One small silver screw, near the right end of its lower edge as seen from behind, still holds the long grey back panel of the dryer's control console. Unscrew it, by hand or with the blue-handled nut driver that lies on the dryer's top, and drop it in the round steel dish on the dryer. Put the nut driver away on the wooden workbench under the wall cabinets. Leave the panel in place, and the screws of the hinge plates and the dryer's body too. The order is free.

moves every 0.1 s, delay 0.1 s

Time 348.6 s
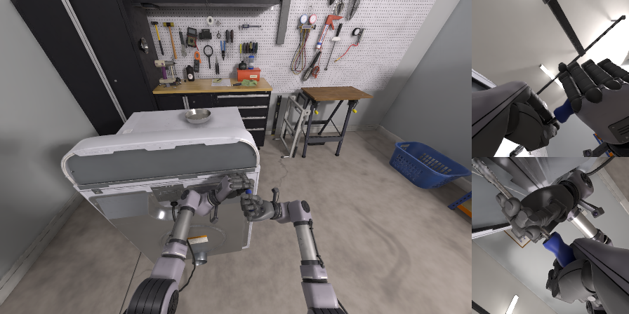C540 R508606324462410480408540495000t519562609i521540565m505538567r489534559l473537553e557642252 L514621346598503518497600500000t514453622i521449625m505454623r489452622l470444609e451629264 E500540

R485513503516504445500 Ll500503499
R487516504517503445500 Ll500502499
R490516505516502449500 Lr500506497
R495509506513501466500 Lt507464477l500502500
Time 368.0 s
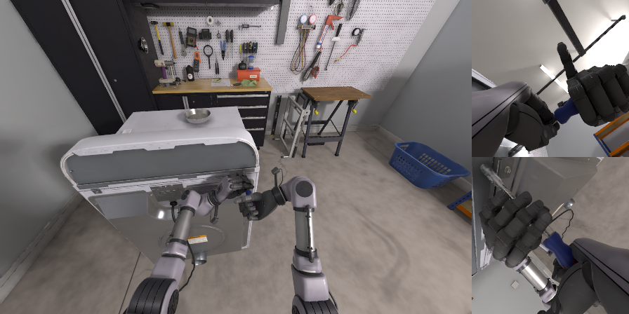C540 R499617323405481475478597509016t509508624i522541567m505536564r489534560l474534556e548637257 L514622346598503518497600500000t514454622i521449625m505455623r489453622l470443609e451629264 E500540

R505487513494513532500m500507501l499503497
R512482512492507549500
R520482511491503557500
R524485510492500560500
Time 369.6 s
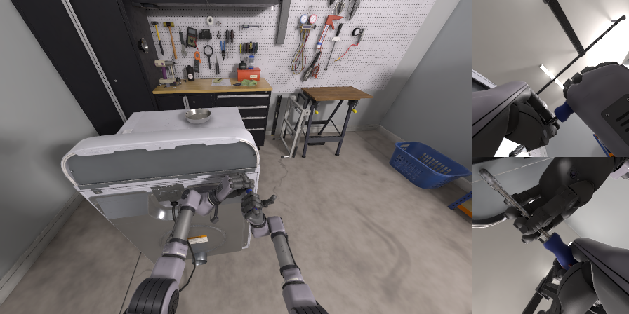C540 R522606327543410496410457499016t509508624i522542567m505537563r489536562l473537555e546641252 L514621346598503518497600500000t514453622i521449625m505454623r489452623l470444609e451629264 E500540

Rt500501500i500500495m500508503r500502493l500501494
Rt503516500i500501493m500508503r500502492
Rt506532499i500500491m500508503r500502491l500500495
Rt507536496m500508503l500499496
Rt508537489i500501491m500505498l500500498
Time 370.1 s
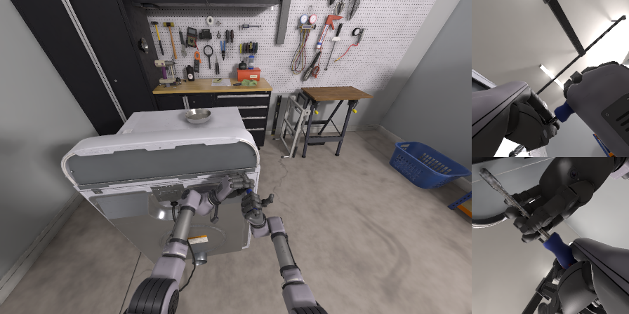C540 R522606327543410496410457499002t511524624i521540566m505540569r489535560l473536553e546641252 L514621346598503518497600499000t514453622i521449625m505454623r489452623l470444609e451629264 E500540

Rt508536481i500501492m500502493r500503495l500501500
Rt508531479i500502494m500501492r500504497l500502502
Rt507525479r500505499l499503503
Rt506523480i500502495r500505500l499504503
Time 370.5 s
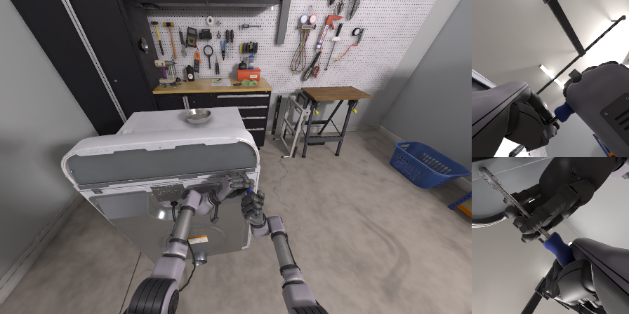C540 R522606326543410496410457498000t519559613i521540565m505541569r489534559l473535554e546641252 L514621346598503518497600499000t514453622i521449625m505454623r489452623l470444609e451629264 E500540

Rt506521481r500505499
Rt506521481i500502494l499503500
hold
hold
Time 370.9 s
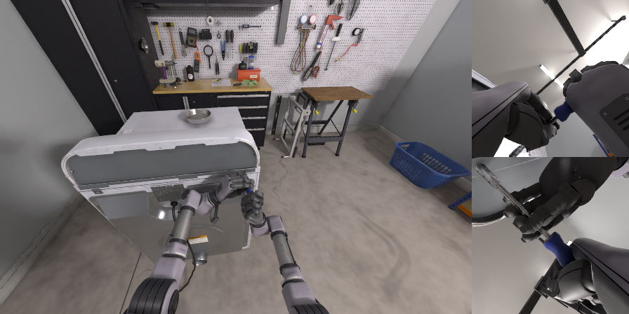C540 R522606326544410494410456497000t519563609i522541565m505541569r489536562l473537556e546640253 L514621346598503517497600499000t514453622i521449625m505454624r489452623l470444609e451629264 E500540

R497493503508507479500
R488491502511507459500
R484494502513506449500
R482497502514506448500
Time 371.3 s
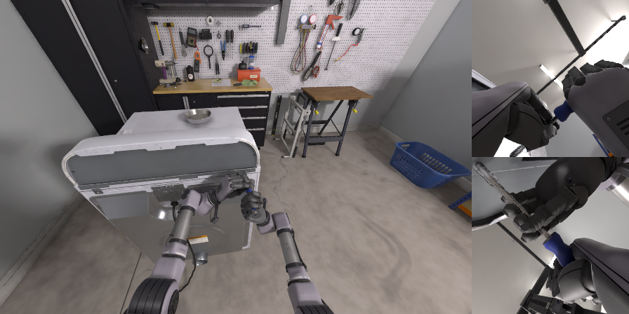C540 R518604325519402490402481495000t520563608i522541565m505541569r489536562l473538556e551642252 L514621346598503517497600499000t514453622i521449625m505454623r489452623l470444609e451629264 E500540

R481502502514506448500
R482506503514506447500
R484510504515505446500
R486513504515505446500
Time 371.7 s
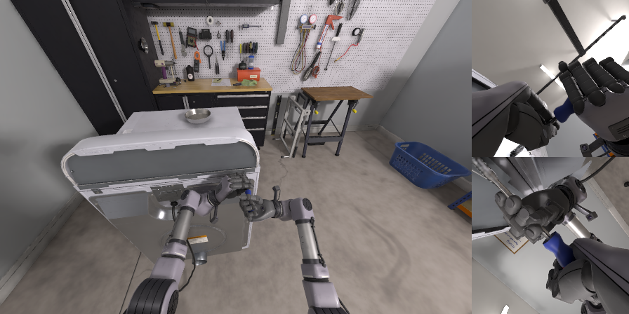C540 R506607323454414478413548495000t520563608i521539564m505539568r489535561l473538556e558641253 L514621346598503518497600499000t514453622i521449625m505454623r489452622l470444609e451630264 E500540

R488515505516504446500
R489516505515502449500t506520481i500503499r500502494l501496497 Ll500501500
R492511506511500466500i500504498r500501491l501495497
R496504506t506520481r500501491l501494497
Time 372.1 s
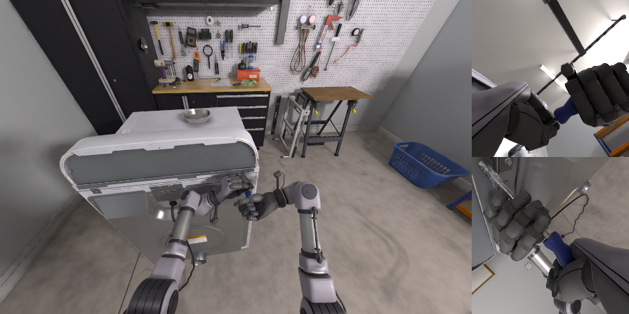C540 R500616323409468473466594505000t520564607i521540564m505538565r489536563l473538555e551637257 L514622346598503518497600500000t514453622i521449625m505454623r489453622l470442609e450629264 E500540

Rr500502491l501496496
Rl500499496
Rt500503501i500504497m500505500l499503497
Rt493472515m500506501r500503494l499504500
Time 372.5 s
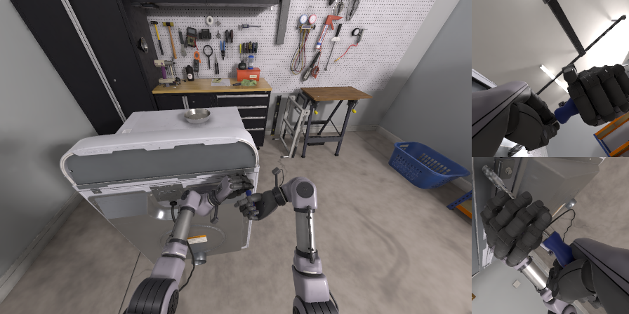C540 R499617323405480475477597509000t520564606i521539564m505537564r489534559l474533554e548637257 L514622346598503518497600500000t514453622i521449625m505454623r489453622l470442609e450629264 E500540

R497500505504494498500t492469515m500507503r500503495l499505502
Rt492466511i500504497m500508503r500504496l499506502
Rt494469505i500505499m500508504r500504497l499505502
Rt495475501i501506500r500504498l499504502
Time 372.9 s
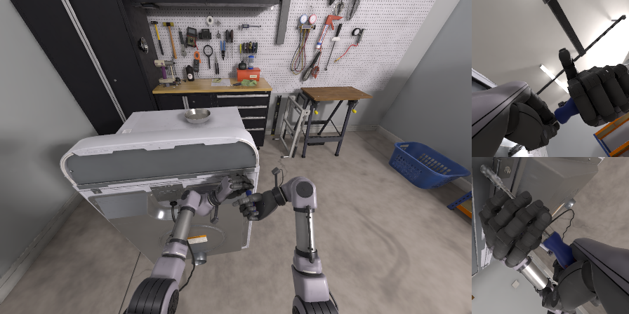C540 R499618323405480475477597508000t512533622i521538563m505537564r489534560l473537554e548637257 L514622346598503518497600500000t514453622i521449625m505454623r489453622l470442609e450629264 E500540

Rt497484500i501506501m500508503l500502502
Rl500500501
Rr500503495l500498499
hold
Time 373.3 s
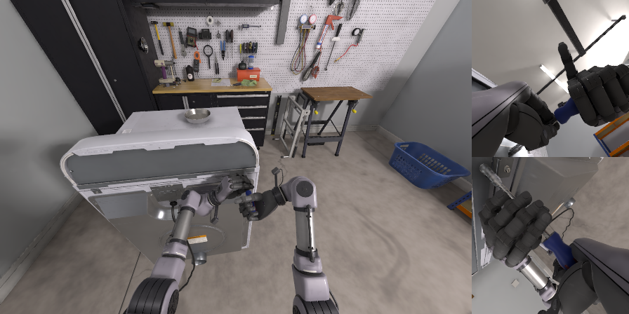C540 R499617323406480474477597508015t508509624i521540565m505538566r489535562l473538556e548636258 L514622346598503518497600500000t514453622i521449625m505454623r489453622l470442609e450629264 E500540

hold
Ri500501494m500504496r500504497l500500498
R497498508503501502500i500500491m500503495r500504496l500500497
R498495512500511508500l500501497
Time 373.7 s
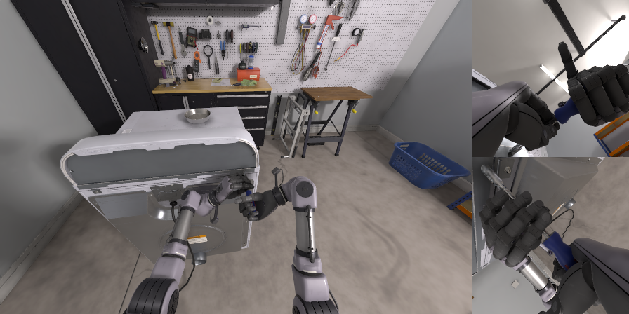C540 R499617323405480474478597509017t508508624i521541568m505537566r489535561l473536555e548636257 L514622346598503518497600500000t514453622i521449625m505454623r489453622l470442609e450629264 E500540

R502490514496514522500i500500491m500505498
R508484513493510540500m500506500r500505499 Ll500502499
R517481512492506554500m500507502l500501502 Ll500502499
R523482511492502559500 Ll500501500
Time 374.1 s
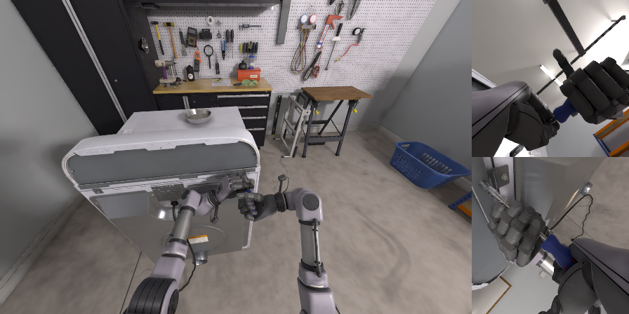C540 R500612326413451494450587506015t508508624i521539565m505537564r489535559l473536552e553644250 L514621346598503518497600500000t514453622i521449625m505454623r489452622l470443609e451629264 E500540

R525486511494500560500 Ll499500500
R527490511495501561500i500504498m500501495l500500501
R527495510495502561500m500500491r500503495l500499500 Ll500501500
R527501510495502561500i500504497m500501490r500502493
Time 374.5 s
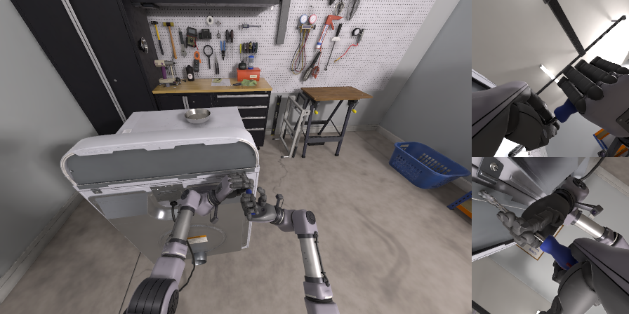C540 R512604328478403507402522499018t508508624i521540566m505541568r489536562l473536555e556649242 L514621346598503518497600499000t514453622i521449625m505454623r489453622l470443609e451629264 E500540

R523502506504504549500i500502495m500501491r500502493
R514500499519509527500i500501493m500502493l500500498
R508495497524511510500i500500492m500503494l500501497 Ll500501500
R507494500516509504500
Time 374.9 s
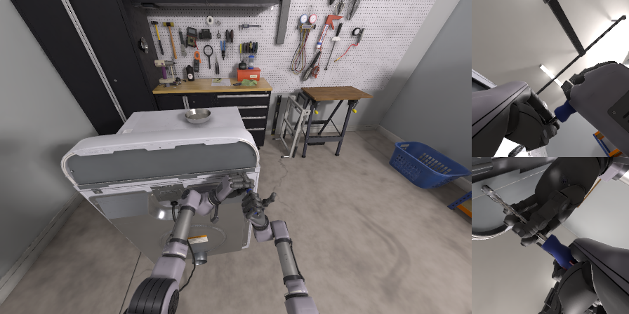C540 R522606328540408504408460500017t508508624i522542567m505537565r489535559l473535555e547645248 L514621346598503518497600499000t514453622i521449625m505454623r489452622l470443609e451629264 E500540

Ri500502497m500505499r500505499l500502498 Ll500502500
Ri500503496m500505499r500506500l499503498
Rm500505499r499506501
R506494504507507500500t501507500i500502494m500504497l499503496 Ll500503499
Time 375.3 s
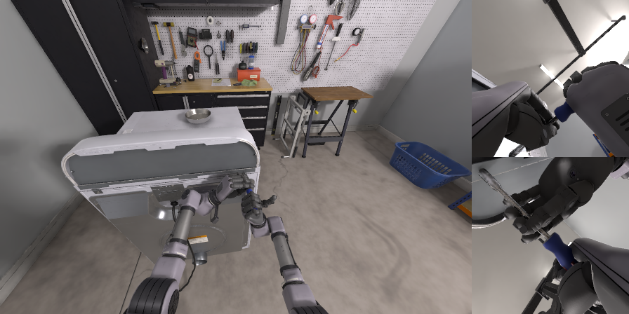C540 R522606327543410496410457498017t508508624i522541567m505539568r489535561l473536556e546641252 L514621346598503518497600500000t514453622i521449625m505454623r489452622l470444609e451629264 E500540

Rt504522500i500501492m500502494r500504497l499502495
Rt507535498i500500491m500501492r500503495l500501494
Rt507536494m500501490r500502493l500500494 Ll500501500
Rt508538486i500501491m500501490r500502492l500500494
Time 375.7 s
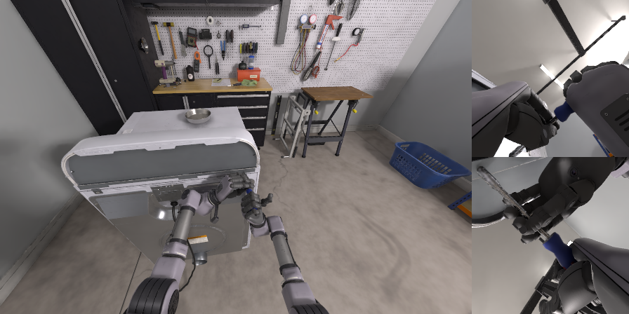C540 R522606326544410496410456497000t511528624i521541566m505539567r489536562l473537554e546641253 L514621346598503518497600500000t514453622i521449625m505454623r489452622l470444609e451629264 E500540

Rt509536480i500501492l500500496
Rt508528480i500502493m500502492l500500498 Ll500503499
Rt507524480i500502494m500502493r500504496l500501500 Ll500503499
Rt506523480m500503494r500504498l500501501
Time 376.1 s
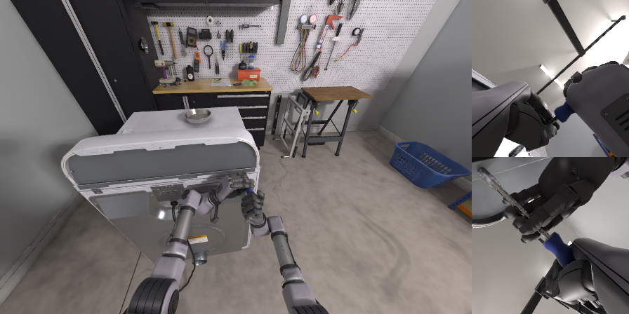C540 R522606326543410496410457497000t518558614i521540565m505537565r489534559l473536553e546641252 L514621346598503518497600500000t514453622i521449625m505454623r489452623l470444609e451629264 E500540

Rt506522481m500503495r500505499l500502502
Rt506521481m500504496r500505499l499503502
Ll500502500
hold
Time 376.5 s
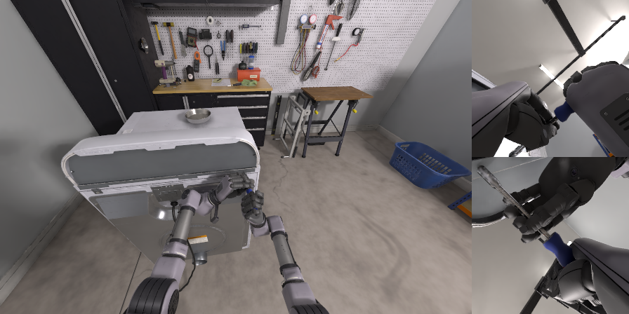C540 R522606326544410495410456497000t519562609i522541565m505538566r489535562l473536556e546640253 L514621346598503518497600500000t514453622i521449625m505454623r489452622l470444609e451629264 E500540

R501494504507508489500
R492492503510507470500 Ll500503499
R486492502512507455500 Ll500503499
R483495502514507449500
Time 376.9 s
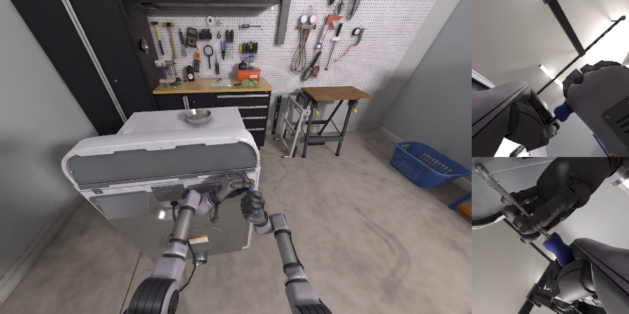C540 R519605326528404492404473495000t520563608i522540565m505538567r489536562l473537556e549641253 L514621346598503518497600500000t514453622i521449625m505454623r489452623l470445609e451629264 E500540

R482500502514506449500
R482504503514506448500
R484507503514505447500t506521481i500503499m500504498r500503495l500498497
R482511503514503446500i500504499m500505499r500501492l501497496 Ll500502499
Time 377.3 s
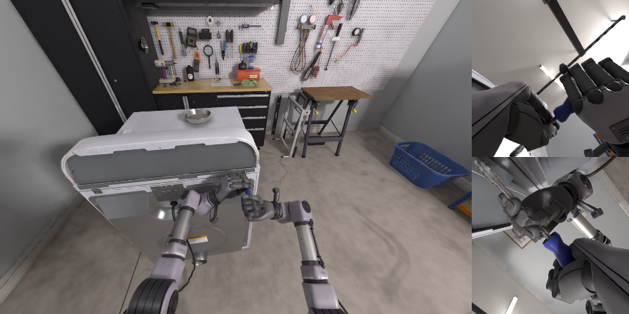C540 R508606324461410480409541496000t520563608i521540564m505537564r489536564l473538556e558642252 L514621346598503518497600500000t514453622i521449625m505454623r489452622l470444609e450629264 E500540

R484516504514502446500t506520481m500506500r500501491l501497496
R487519505514500446500t506520481m500507501r500501491l500497495
R491515505511499458500m500507502r500502491l500499497 Ll500501500
R495507506508498477500i500504498m500508503l500501498 Ll500501500
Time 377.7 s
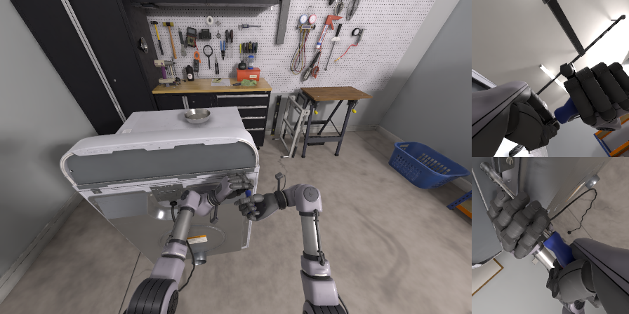C540 R500615323411462474459591506000t520564606i521539564m505537564r489535561l474534553e553638256 L514622346598503519497600500000t514453622i521449625m505454623r489453622l470444609e450629264 E500540

hold
hold
hold
Rt495482513m500505499r500505499l500503504
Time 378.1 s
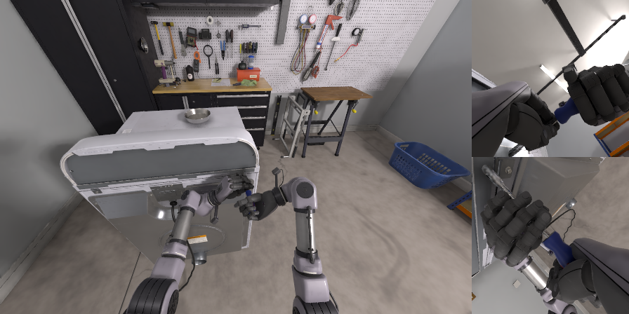C540 R499617323405479475477597509000t520564606i521539564m505537565r489534560l473535552e548637257 L514622346598503518497600500000t514453622i521449625m505454623r489453622l470443609e450629264 E500540

Rt493470515
Rt492465515m500506500l499504504
Rt494468508m500506501 Ll500503499
Rt495471503i500505499m500507502l499503501
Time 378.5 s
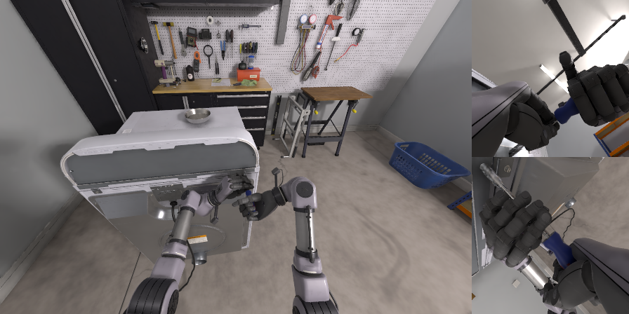C540 R499617323406479475477597508000t514538621i521539564m505537564r489535561l473537556e548637257 L514622346598503518497600500000t514453622i521449625m505455623r489453622l470442609e450629264 E500540

Rt496480500m500508503r500504497l500502499
Rm500508503r500503496l500500496 Ll500502500
Ri500505499m500508503r500503495l500499495
Rr500503494l500499494
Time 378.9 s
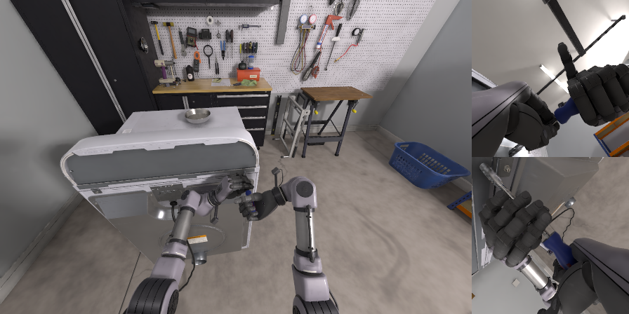C540 R499617323406479474477597508014t508509624i521539565m505537565r489535561l473537556e548636258 L514622346598503518497600500000t514453622i521449625m505454623r489453622l470442609e450629264 E500540

Ll500503499
Ri500502494m500504496r500504498l500500501
Ri500501493m500500490r500506500l500500503
R497499506504496500500i500501492m500500491r499506502l500501505
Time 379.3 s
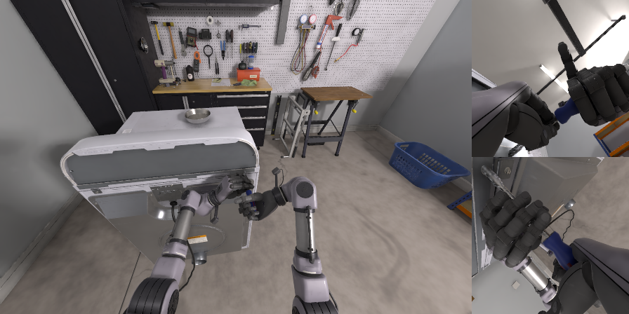C540 R499617323405481475478597509017t508508623i521541567m505540570r489534559l473536553e548637257 L514622346598503518497600500000t514453622i521449625m505454623r489453622l470443609e450629264 E500540

R499496510502505506500i500501492r499507503l500502504
R501493514498513514500i500501492l499503502
R506487514494513532500r499507503l499503499
R513481512493508548500
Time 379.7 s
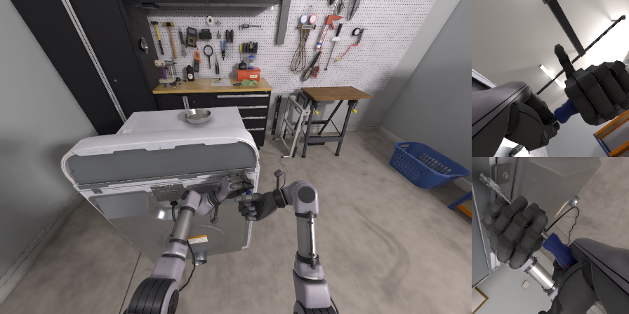C540 R499616325405471487470595507016t508508623i521539566m505539568r489535561l473537557e549640254 L514622346598503518497600500000t514453622i521449625m505454623r489452622l470443609e451629264 E500540

R520480511493504557500i500503498r500502496l500499497
R524483510494502559500i500504498m500502495r500502492l500498495 Ll500501500
R526488510495501560500i500504498m500502494r500501491l500498495
R527493510495501562500m500502493r500501491l500498495
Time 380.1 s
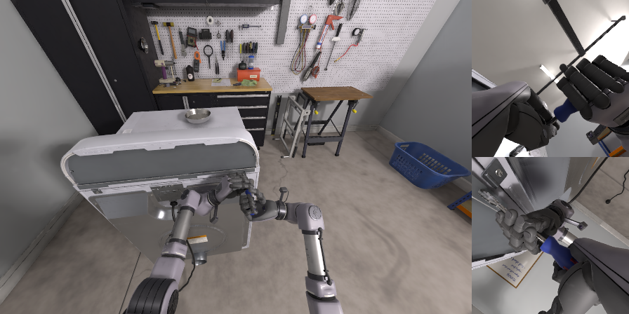C540 R506606327448415503415552500017t508508623i521541567m505538564r489536562l473536555e558648244 L514621346598503518497600500000t514453622i521449625m505454623r489452622l470444609e450629264 E500540

R526497510495501561500i500501493r500502492l500499497 Ll500502500
R525502508498502557500i500500491r500503495l500501500
R517501502512506538500r500504498l499503503
R509497497524510519500i500501497r500504502l500502503 Ll500503499
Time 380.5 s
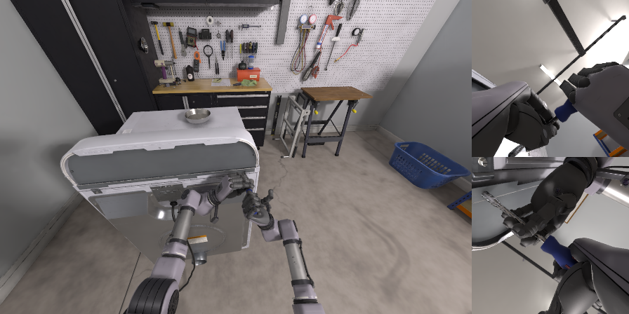C540 R520605329527405513404473500016t508508623i522541566m505537562r489534557l473535552e549648243 L514621346598503518497600499000t514453622i521449625m505454623r489452622l470444609e451629264 E500540

R507495498521510507500i500502495r499507503l500503503 Ll500503499
R507495502r499507502
R506495504507507501500i500502494r500505499l499502498
Ri500501493r500503496l500502495
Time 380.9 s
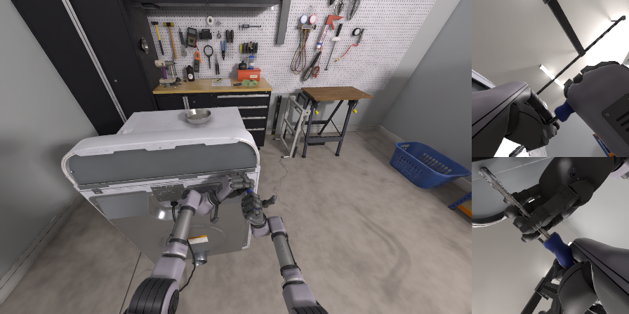C540 R522606326544410495410457498016t508508623i522541567m505537561r489536564l473537557e546641252 L514621346598503518497600500000t514453622i521449625m505454623r489452622l470445609e451629264 E500540

Ri500501492r500502493l500501493
Rt500498501m500505505r500501492l500500493
Rt502514501i500501492m500507504r500501491l500500494
Rt505531500r500501491l500499495
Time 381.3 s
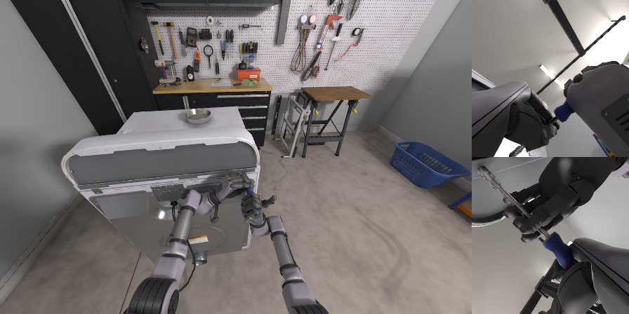C540 R522606326544410495410456498016t508508624i521540566m505536561r489535562l473537554e546641253 L514621346598503518497600500000t514453622i521449625m505454623r489452623l470445609e451629264 E500540

Rt507537496m500508504r500502491l500499496
Rt508539489l500499498
Rt509537482r500503493l500500499
Rt508531481i500502494m500508504r500503495l500501501
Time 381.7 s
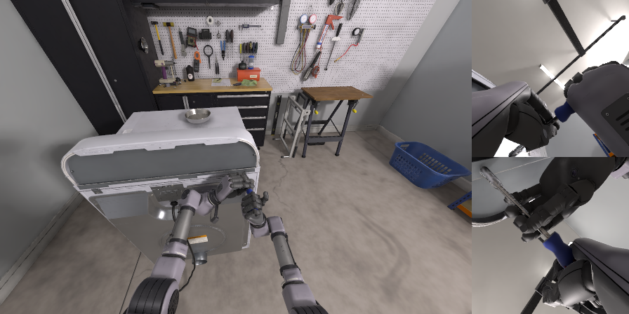C540 R522606326544410496410456499000t515546621i521540565m505536564r489534560l473535553e546641252 L514621346598503518497600500000t514453622i521449625m505454623r489452623l470445609e451629264 E500540

Rt507524481r500503496l500502502
Rt506522482m500508504r500504496l500502502
Rt506521482i500501493l499503501 Ll500501500
Rt506520482i500501492m500508503l500502499
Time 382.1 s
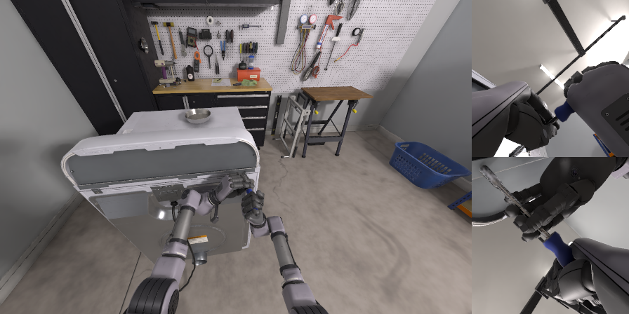C540 R522606326544410495410456499000t519561611i522541566m505537565r489535562l473536556e546641252 L514621346598503518497600500000t514453622i521449625m505454623r489452622l470445609e451629264 E500540

hold
Ll500502499
R504495505506506496500t506519482i500501497m500499491r500503496l500499498
R496492504509506479500i500502495m500499490r500503495l500499497
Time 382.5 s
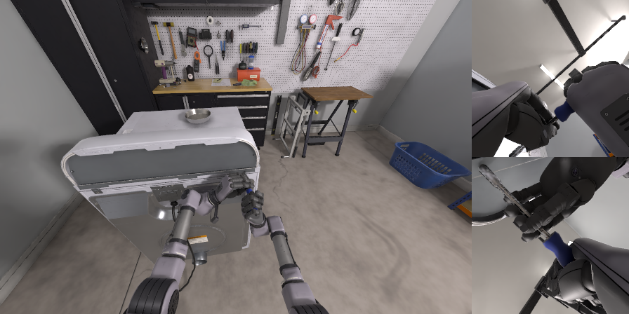C540 R522606326544410495410456498000t519563609i522541565m505542571r489535561l473537556e546641253 L514621346598503518497600500000t514453622i521449625m505454623r489452623l470445609e451629264 E500540

R487490503512506461500t506519482i500502493m500500491l500498496 Ll500501500
R483493502513505451500t506519482i500501493r500503494
R481496502514504449500i500501492m500502493l500500497 Ll500501500
R480501502515504449500t506520482r500504496l500501499
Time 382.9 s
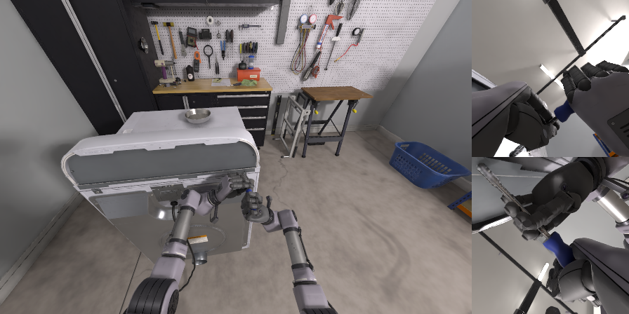C540 R515604325501401488400499496000t520564607i521540565m505539567r489534559l473535553e554643251 L514621346598503518497600500000t514453622i521449625m505454623r489452622l470444609e451629264 E500540

R480505503515504447500
R483510504515504446500 Ll500502499
R484512504516503446500 Ll500503499
R484517504515500448500
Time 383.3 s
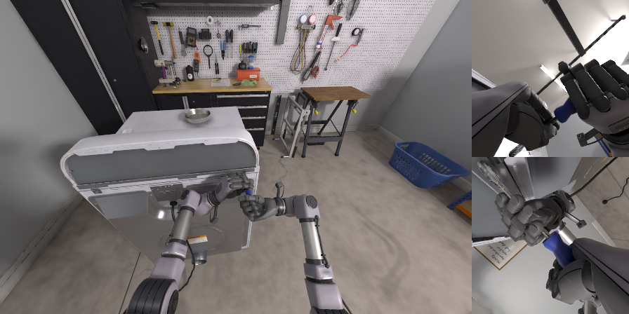C540 R505609323437426477424565499000t520563607i521539564m505537564r489535561l473536553e558641252 L514621346598503518497600500000t514453622i521449625m505454623r489453622l470443609e450629264 E500540

R486518505513499452500t506521481i500505499r500504497l500501502 Lr500505497l500502500
R492511506510498468500r500504498l500502503 Lr501507496l500501500
R496502506508497486500r500505499l500502504 Ll500502499
Ri500504497r500504496l500502502 Ll500503499
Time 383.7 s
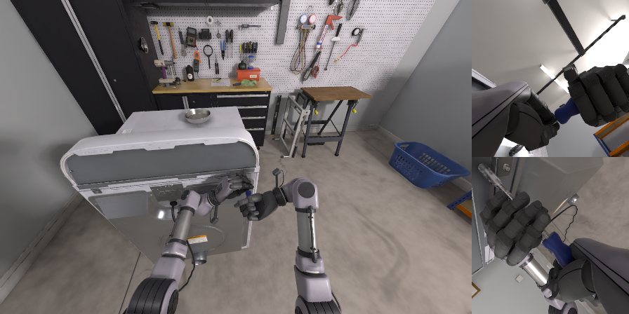C540 R500617323406478475475597508000t520565606i522541565m505536562r489535562l473536555e549637257 L514622346598503518497600500000t514454622i521449625m505455623r489452622l470443609e450629264 E500540

R496500506i500503496r500503495l500501500 Lr501507497
Rt500502502i500502495m500505502l500500497 Ll500501500
Rt494473515i500502494m500508503r500503494l500499494
Rt493469514i500502493m500508503r500502493l500499494
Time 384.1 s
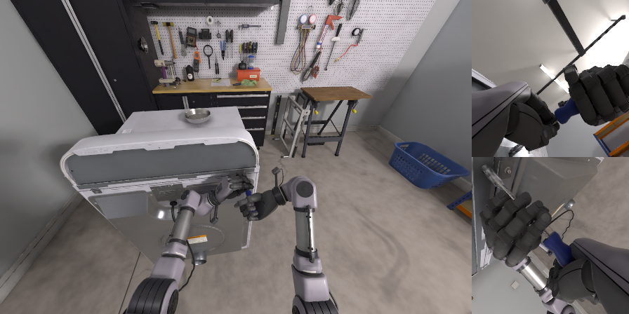C540 R499617323405481475478597509000t520563608i522541564m505537563r489535561l473537556e548636257 L514622346598503518497600500000t514453622i521449625m505455623r489452622l470443609e450629264 E500540

Rt493467511i500502493m500508503l500498495
Rt494468505i500503495r500503496l500498496 Ll500502499
Rt496474502i500504498m500506499r500504498l500498498
Rt497483500i500505500m500504497r500505499l500499499
